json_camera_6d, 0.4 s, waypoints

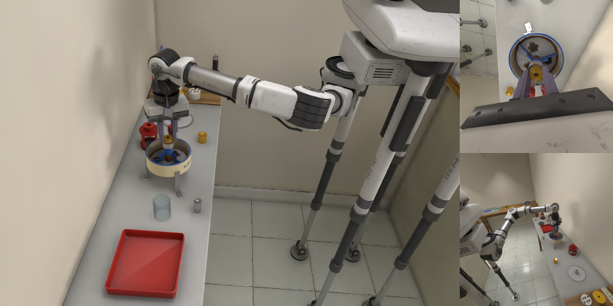R -177 -47 1051, -8 77 64, -91 20 -35, 25. Camera 801, 7 -77 -63
{"arm": {"position": [-0.177, -0.047, 1.051], "rotation": [0.400, 0.609, -0.685, -0.914, 0.203, -0.352], "gripper": 0.025}}

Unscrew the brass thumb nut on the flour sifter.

{"arm": {"position": [-0.177, -0.047, 1.051], "rotation": [0.398, 0.610, -0.685, -0.914, 0.202, -0.351], "gripper": 0.036}}
